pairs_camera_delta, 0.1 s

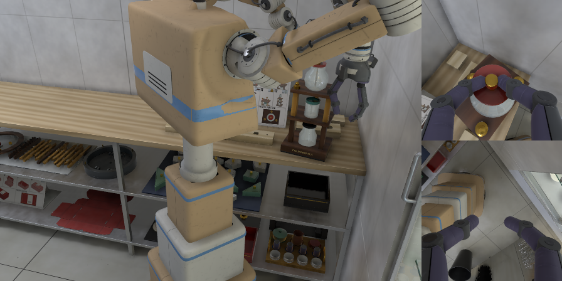R 352 -72 974, 0 87 50, 54 42 -73, 33, tips 0 -25 146, 0 24 147. L 414 -315 1431, 71 51 50, 26 46 -85, 12, tips 0 15 145, 0 -14 146. Base. Camera 838, 0 -87 -49

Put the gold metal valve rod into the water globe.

R: position x=+0 y=+0 z=+0 grip=+1 thumb thumb_x=+0 thumb_y=-1 thumb_z=+0 index index_x=+0 index_y=+0 index_z=+0 | L: position x=+0 y=+0 z=+0 grip=-12 thumb thumb_x=+0 thumb_y=-2 thumb_z=-1 index index_x=+0 index_y=+2 index_z=-1 | base forward=+0 left=+0 turn_left=+0.0
